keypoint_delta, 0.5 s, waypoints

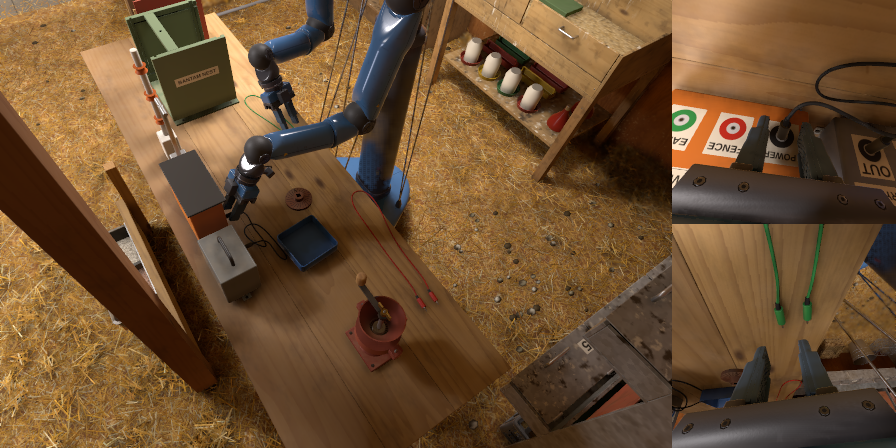R -111 1021 1061, 36 87 -34, 69 0 73, 36. L -259 1040 717, -42 87 -28, 55 0 -84, 36. Base. Camera 1102, 3 84 55, 100 -4 0

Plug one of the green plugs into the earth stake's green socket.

R499508501499500499499501499 L511481504501501502501501502 B500500500
